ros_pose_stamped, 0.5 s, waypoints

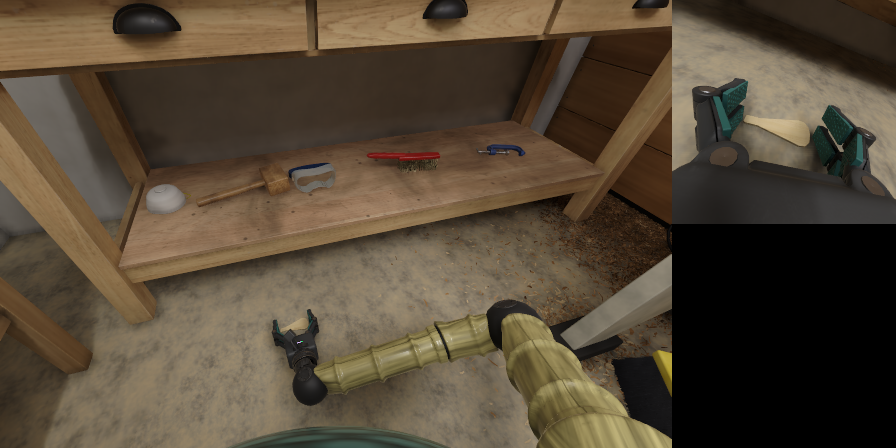R 616 110 28, 90 27 -33, 29 -96 2, 94. Base. Head -2 42. Camera 134 -3 868, 74 -3 -67, -4 -100 0
pose: {position: {x: 0.6158, y: 0.1100, z: 0.0276}, orientation: {x: -0.806, y: -0.125, z: -0.573, w: 0.078}}
gripper: {position: 0.0935}
base: {forward: 0.0000, left: 0.0000, turn_left: 0.000}
head: {pan: -0.036, tilt: 0.735}

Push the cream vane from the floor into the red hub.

pose: {position: {x: 0.6163, y: 0.1100, z: 0.0325}, orientation: {x: -0.806, y: -0.126, z: -0.573, w: 0.077}}
gripper: {position: 0.1002}
